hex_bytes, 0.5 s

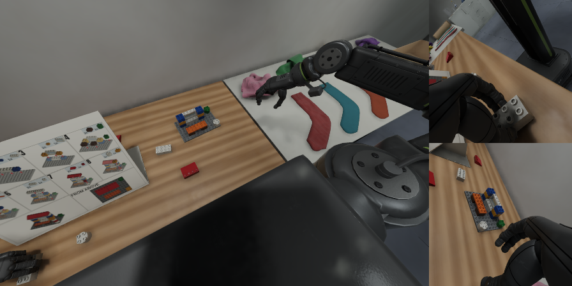R 190 368 378, 0 100 0, -92 0 39, 44, tips 13 11 104, 20 68 105, 5 68 105, -9 34 55, -18 32 50. L -540 540 -105, 0 100 0, -96 0 -27, 26, tips 13 -19 104, 19 -58 105, 5 -58 105, -9 -34 54, -18 -33 49. Base. Camera 560, 0 86 51, 100 0 0

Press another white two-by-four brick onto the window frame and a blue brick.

80080080080080080073A80080080080080080080080080080080080080080080075C72E59880B7EA70BDE28087CD7DC7F783D7E780583B7EA8018017EF7FD7FF7D5800800800
